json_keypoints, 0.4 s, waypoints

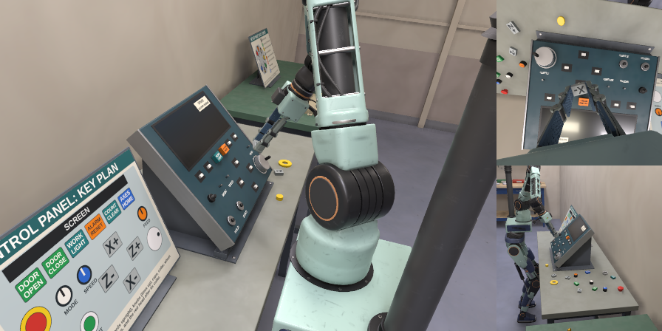R 275 -431 1026, 47 0 -88, -33 93 -17, 31. Base. Camera 68 563 1480, 20 -86 -47, -96 -28 9
{"arm": {"points": [218.0, -431.1, 1132.2, 283.2, -454.3, 1030.9, 266.2, -406.7, 1022.0]}, "base": [0.0, 0.0, 0.000]}

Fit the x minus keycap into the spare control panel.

{"arm": {"points": [151.2, -424.9, 1025.2, 232.1, -446.2, 936.5, 229.9, -404.0, 934.6]}}
